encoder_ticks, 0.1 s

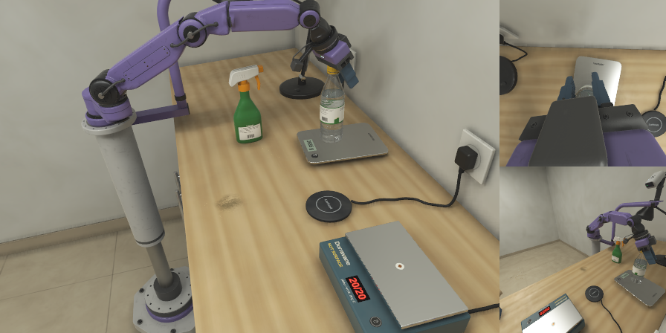R joints -24 -48 58 35 17 60 -35, 258 672 1085, -10 52 -85, 98 21 1, 34. Camera 1129 261 1493, -81 12 -58, 21 97 -10
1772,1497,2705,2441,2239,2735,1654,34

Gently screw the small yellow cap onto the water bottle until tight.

1795,1457,2698,2506,2171,2643,1814,24
